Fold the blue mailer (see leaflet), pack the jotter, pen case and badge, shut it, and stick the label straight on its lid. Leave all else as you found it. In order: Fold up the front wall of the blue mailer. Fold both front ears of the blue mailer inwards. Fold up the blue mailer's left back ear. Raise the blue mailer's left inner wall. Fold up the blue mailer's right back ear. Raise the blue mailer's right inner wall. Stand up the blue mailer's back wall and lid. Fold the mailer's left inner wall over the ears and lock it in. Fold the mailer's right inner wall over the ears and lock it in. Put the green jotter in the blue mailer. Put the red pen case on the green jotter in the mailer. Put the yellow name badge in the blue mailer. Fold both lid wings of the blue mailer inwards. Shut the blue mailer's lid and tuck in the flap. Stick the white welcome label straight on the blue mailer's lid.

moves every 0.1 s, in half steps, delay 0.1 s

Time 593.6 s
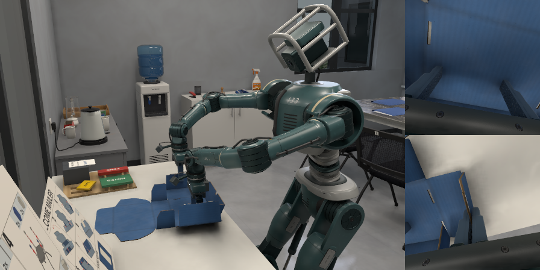C515 R474643610500600500478500598002e510572673 L492657556500600500478500598100e536583499

R503450463517500503500
R506456457518498504500
R507464451517498503500
R508474453514500502500
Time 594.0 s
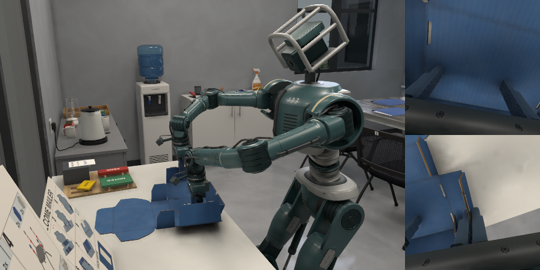C515 R476633602497599512479487597002e506567662 L492657556500600500478500598100e536583499

R505482462508500501500e491480457
R503492476506500501500e496486473
R497502502506498501500
R490514524507498503500
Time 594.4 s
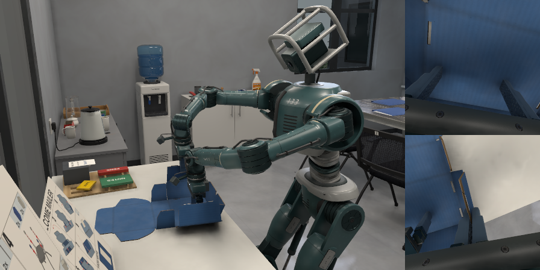C515 R477630596496598519479480596002e505565655 L492657556500600500478500598100e536584499

R488526538510500503500
R488534538512500503500
R490538531515498504500
R492538523515500504514
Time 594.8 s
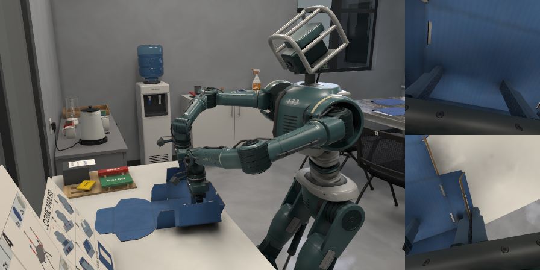C515 R476636604494596527479472594002e505567657 L492657556500600500478500598100e536584499

R495520511
R497492500503500500527
R497450490492498499500
R497424482484496494540e506460523
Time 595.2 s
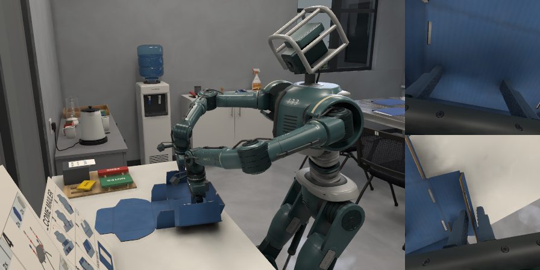C515 R475637605493595531480468593025e505566657 L492657556500600500478500598100e536584499

R493440470485486493540
R484474457491470491540
R478498452491442487540
R472502454489418481540
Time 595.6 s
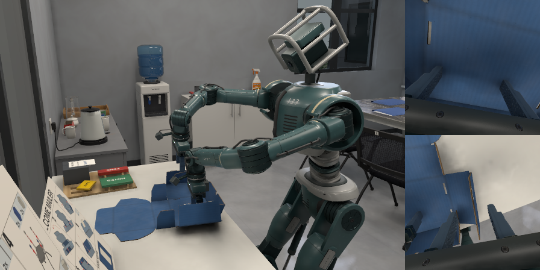C515 R474626598494598521464478591060e505563655 L492657556500600500478500598100e536584499

R463506462488406479535
R458512469486404480500
R452516478485404479500e496516473
R450518482486402480500e494516465
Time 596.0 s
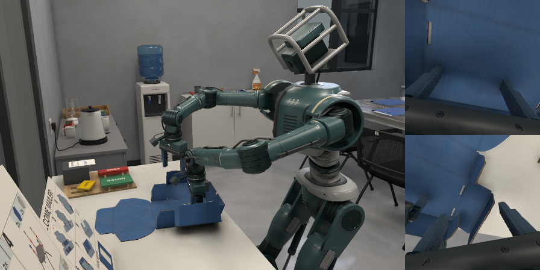C515 R467627591498600509414494550096e504567650 L492657556500600500478500598100e536584499

R450522484486402480500e496518456
R455528485487408482500
R467538489491434487500
R481546494495464493500
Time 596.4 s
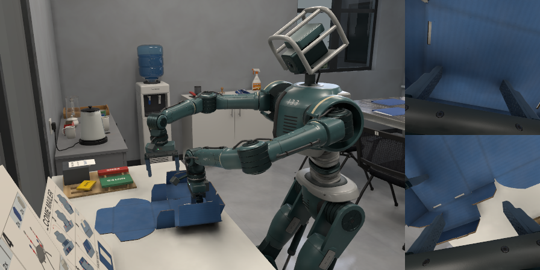C515 R458631588508600503401509487100e503571640 L492657556500600500478500598100e536584499

R490544500
R494532499
R497518500500500500500
hold
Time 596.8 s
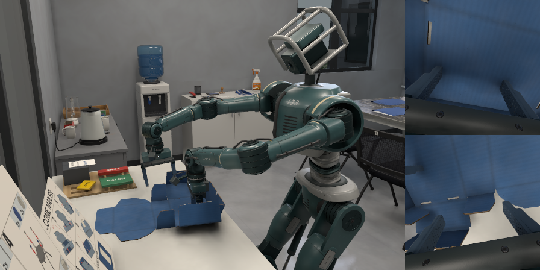C515 R456639587510599502403510477100e504575638 L492657556500600500478500598100e536584499

hold
hold
R497518500
R497536500500498500500
R499546498 L502534496
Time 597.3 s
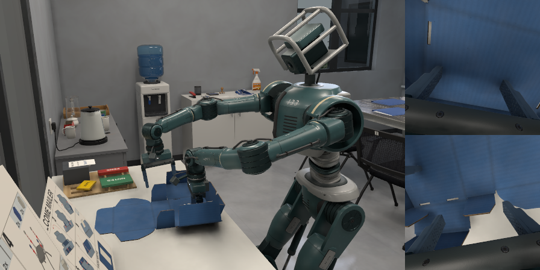C515 R456641588510599502403510477100e504577638 L492657556500600500478500598100e536584499

R500542500 L502540496
R510526503 L502542496
R518512504
R518498504
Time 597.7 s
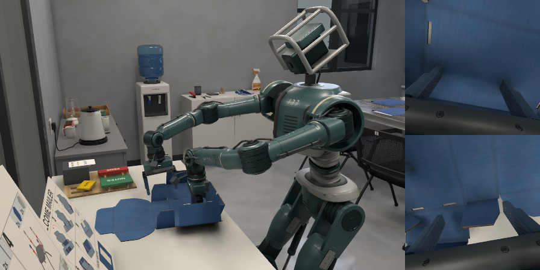C515 R458647588509600502403510476100e504580640 L492657556499600500478500598100e536584499

R518490504
R521486505
R526482506501498494500e499482523
R535482507503498490500
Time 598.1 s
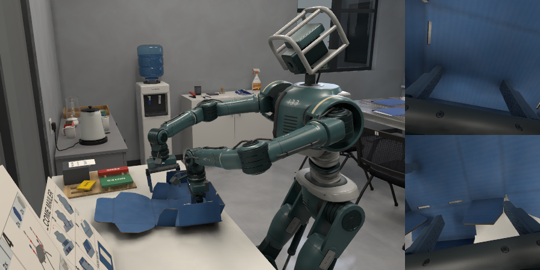C515 R461644589507600502403508476103e504577645 L492657556500600500478500598100e536584499

R541482510504498485500
R549488510506496481500
R551492510505494479503
R555502508507492478500
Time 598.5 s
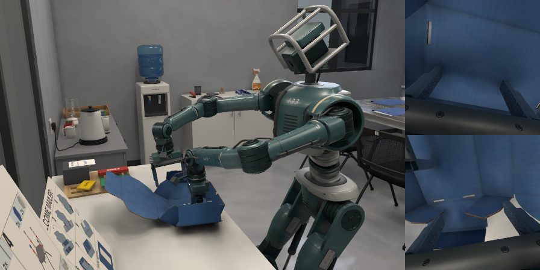C515 R468638590513599503404513475103e504574649 L492657556499600500478500598100e536584499

R556508509507492475500
R556518509507492478500
R551528510503494488505
R546534509500496497500e504506527
